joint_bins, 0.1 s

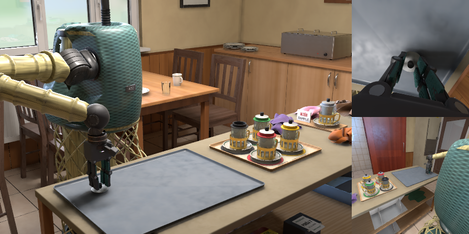R joints 141 79 24 123 -91 -73 48, 547 -476 40, 0 0 -100, -17 -99 1, 30. Torso joints 620. Base. Camera 1636 -1311 669, -63 72 -29, 75 66 -1

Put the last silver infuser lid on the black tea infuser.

128 127 128 128 128 129 128 69 128 128 128 128
